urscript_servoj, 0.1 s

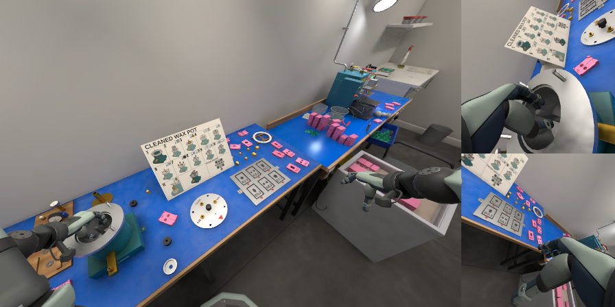R joints 155 81 47 119 72 -1 -62, 443 -365 1076, -1 -2 -100, 99 16 -1, 81, tips 13 -10 103, 18 89 104, 3 90 105, -11 90 102. L joints 144 34 -69 125 -60 7 -66, 315 480 955, 7 2 -100, -100 0 -7, 28, tips 13 -19 104, 20 -59 105, 5 -59 105, -9 -34 53. Torso joints 763. Base. Camera 136 7 1503, 74 6 -67, 8 -100 0
servoj([2.7007, 1.4055, 0.8166, 2.0706, 1.2499, -0.0135, -1.0860]) # right
rq_move(0) # right
set_thumb([0.013, -0.010, 0.103]) # right
set_index([0.018, 0.089, 0.104]) # right
set_middle([0.003, 0.090, 0.105]) # right
set_ring([-0.011, 0.090, 0.102]) # right
servoj([2.5207, 0.5906, -1.2083, 2.1828, -1.0474, 0.1259, -1.1437]) # left
rq_move(167) # left
set_thumb([0.013, -0.019, 0.104]) # left
set_index([0.020, -0.059, 0.105]) # left
set_middle([0.005, -0.059, 0.105]) # left
set_ring([-0.009, -0.034, 0.053]) # left
set_torso([0.763])
set_base([0.000, 0.000, 0.0000])

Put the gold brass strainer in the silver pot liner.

rq_move(165) # left
set_index([0.020, -0.060, 0.105]) # left
set_middle([0.005, -0.060, 0.105]) # left
set_ring([-0.009, -0.034, 0.055]) # left
set_base([0.000, 0.000, -0.0004])
